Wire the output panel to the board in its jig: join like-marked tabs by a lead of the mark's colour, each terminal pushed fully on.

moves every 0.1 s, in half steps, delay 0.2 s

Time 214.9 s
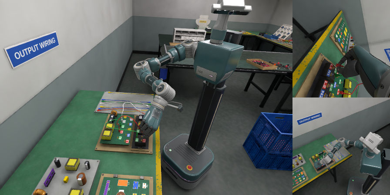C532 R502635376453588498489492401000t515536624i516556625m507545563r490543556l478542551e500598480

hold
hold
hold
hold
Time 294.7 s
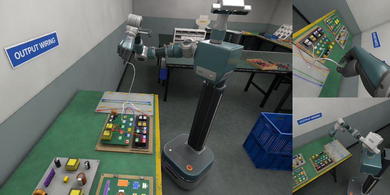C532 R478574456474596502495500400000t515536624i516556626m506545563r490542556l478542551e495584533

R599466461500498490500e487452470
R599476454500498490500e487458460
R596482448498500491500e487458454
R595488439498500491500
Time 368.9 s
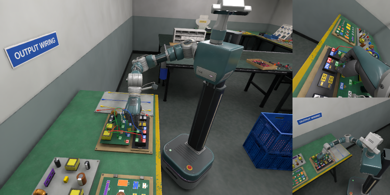C532 R496637397512599493485495401000t515537625i516556626m507544575r490540566l478539559e496600506

R501500502t501512496i502488496m500500497r500500497l501501498
Rt501513496i502487496
R502502503i502489496m500500497r500500497l501501497
R502504503t501507498i501492497m500500497r500500497
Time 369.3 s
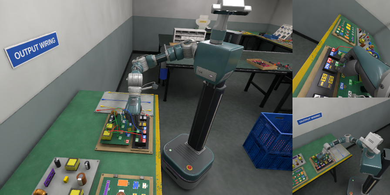C532 R496637397512599493485495401000t515539624i516554626m507544573r490540564l479539558e496600506

R501508502i501493498m500500497r500500497l500500498
R501510502t501507498i501492497m500500497l500500498
R503514500t501509498i502491497m500500497r500501498l500500498
R504518502t501510497i502490496m500500497r500501498l500501498
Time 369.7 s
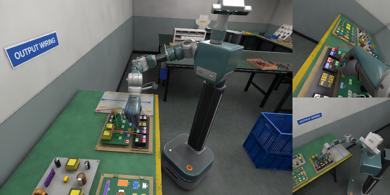C532 R496637397512599492485494401000t515539624i516555626m507544569r490540561l479540555e496600506

R504520502t501511496i502489496m500500497r500501498l500501498
R504522502t501512496i502488496m500500497r500501498l500501498
R504524502i502487496r500501498l500501498
R504524502m500501498
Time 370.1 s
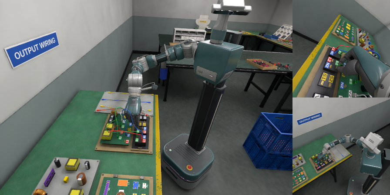C532 R496638397512599492485494401000t515540624i517555626m507544565r490541559l479541553e496601507

R504526502r499501498
hold
hold
R504510502t501512496
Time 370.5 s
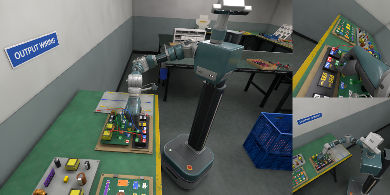C532 R495638397511599491485493401000t515540624i517554626m507545563r490542556l478542551e496601507

R503496500t501510497i501490496m500500501r500500501l500500501
R502494499t501502499i500497498m500499505r500500503l501499504
Rt500496500i499504499m500500506r500498508l501498506
R504496502t500495500i499506500m500499506r500499505l501498506
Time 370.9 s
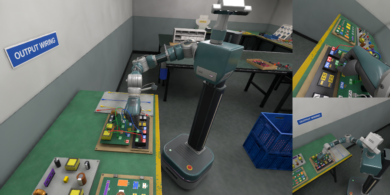C532 R495638397512599493485495401000t515539625i517554626m507545564r490542557l478542552e496601506

R505500504t500495500i499506500
Rm500500502r500500502l500499502
Ri500501500m500500502
Rm499500502r500500502l500500501
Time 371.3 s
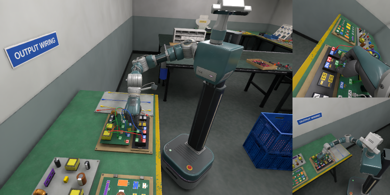C532 R496638398512599493485495401003t515534625i516560625m507544571r490541563l479539558e496601507

Rm499500502r500500502
R503496500m500500502
R503488500r500499501
R502474499
R501456494
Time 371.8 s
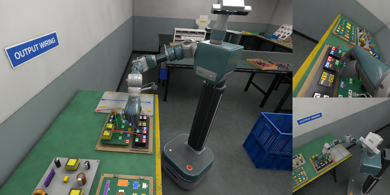C532 R496637398512599493485495401004t515533625i516560626m506544574r490541566l478539559e496600507

R503446490e490472487
R504460492
hold
hold
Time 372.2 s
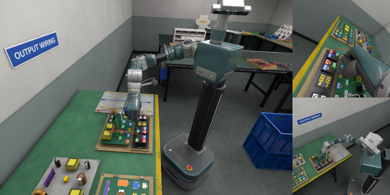C532 R495628396512599493485494401004t515533625i516560626m507544574r490540566l478539559e494596505

hold
Rm499499501r500500502l501500502
Rm499501503r500500503
Rm499501503r499500503l500500502
Rm500501503r499500503l500500502
Rm500501503r499500503l500500502
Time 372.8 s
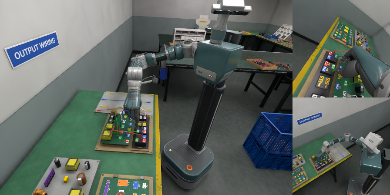C532 R495628396512599493485495401004t515533625i516560626m506544576r490540568l479539561e494596505

Rm500501503l500500502
Rm500501503r500501503l500500502
Rm500501503r500501503l500500502
Rm500501503r500501503l500501502
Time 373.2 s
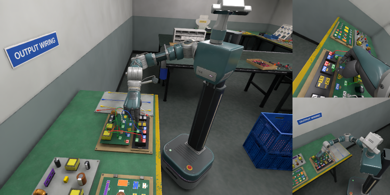C532 R495628396512599493485495401005t515533625i516560626m506545580r489540572l478539564e494596505

Rm500501503r500501503l500501502
Rm500501503r500501503l500501502
Rm500501503r500501503l500501502
R503492500m500501503r500501503l500501502
R502458496r500501503l500501502
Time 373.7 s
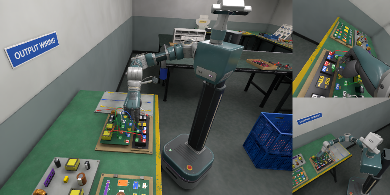C532 R495628396512599493485495401005t515533625i516560626m506546584r489541576l478540567e494596505

R501420492m500501502r500501503l500501502
R497402500501498502500m500500502r500501503l500501502
R491412517502498503500r500501503l500501502
R477440548504496505500m500500502r500502503l500501502
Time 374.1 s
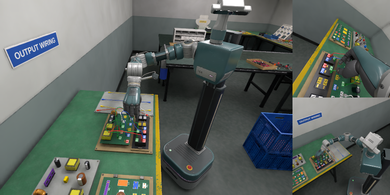C532 R495617396512599493485494401006t515533625i516560626m506547587r489543580l478541569e493590502

R466472574504496505500r500502503l500501502
R461496586502496506500m500500502r500502503l499501502
R462508588503494508500r500501502l499501502
R462512588505494506500r500500502l500501502e509490577
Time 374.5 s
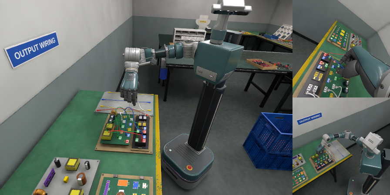C532 R489606407508600495487496401006t515533625i516560626m506547589r489545584l478542572e492586513

R462512588505494506500m500500501l500501502
R462512588504494505500m500500501
R463512589504494505500m500500501r500500501l500500502
R462510588505496506500m500500502
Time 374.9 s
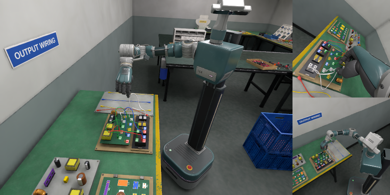C532 R480609426504600498492498400006t515533625i516560626m506547591r489545587l477544574e494584530

R465510583505496506500r500500501
R479506552r500500501l500500501
Rm500500501r500500501l500500501
Rm500500501r500500501l500500501
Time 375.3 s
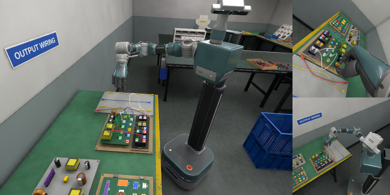C532 R472611445500600500495500400005t515533625i516560625m506547593r489545588l477544576e499582543

Rm500500501r500500501l500500501
Rm500500501r500500501l500500501
Rm500500501r500500501l500500501
R504498502m500500501r500500501l500500501
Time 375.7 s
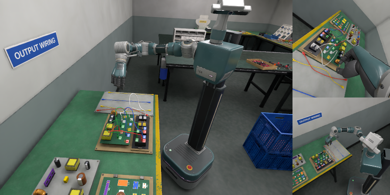C532 R471611445500600501496500400005t515533625i516560625m506547594r489545589l477543578e499583542

Rm500500501r500500501l500500501
Rm500500501r500500501l500500501
Rm500500501r500500501l500500501
Rm500500501r500500501l500500501
Rm500500501r500500501l500500501
R496494478498504497500t500504499i500497499m500497478r501495475l502496480
